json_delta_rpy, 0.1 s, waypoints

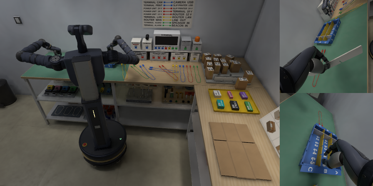R 567 -211 155, 5 3 -100, 62 79 5, 4, tips 16 33 125, 16 60 126, 6 44 74, -10 40 66, -21 39 60. L 534 332 193, 3 -3 -100, -42 91 -4, 0, tips 15 -41 124, 16 -54 125, 6 -45 63, -10 -43 55, -22 -42 51. Base. Camera -1375 -223 1091, 77 -12 -62, -18 -98 -3

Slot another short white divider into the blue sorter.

{"right": {"position": {"x": -0.6, "y": -0.9, "z": 0.2}, "rotation": {"roll": 0.0, "pitch": -0.6, "yaw": 0.0}, "thumb": {"thumb_x": -0.1, "thumb_y": -0.2, "thumb_z": 0.0}, "index": {"index_x": 0.6, "index_y": 0.6, "index_z": 0.3}, "middle": {"middle_x": 0.0, "middle_y": 0.0, "middle_z": 0.1}, "ring": {"ring_x": -0.1, "ring_y": 0.9, "ring_z": -0.5}, "little": {"little_x": 0.2, "little_y": 0.0, "little_z": 0.0}}, "left": {"position": {"x": 0.0, "y": -1.0, "z": -0.1}, "rotation": {"roll": 0.1, "pitch": 0.0, "yaw": 0.5}, "thumb": {"thumb_x": 1.3, "thumb_y": -7.9, "thumb_z": -2.6}, "index": {"index_x": 1.1, "index_y": 8.7, "index_z": -3.3}, "middle": {"middle_x": 0.0, "middle_y": 0.0, "middle_z": -0.1}, "ring": {"ring_x": -0.1, "ring_y": -0.3, "ring_z": -0.1}, "little": {"little_x": 0.4, "little_y": 0.0, "little_z": -0.1}}, "base": {"forward": 0.0, "left": 0.0, "turn_left": -2.9}}
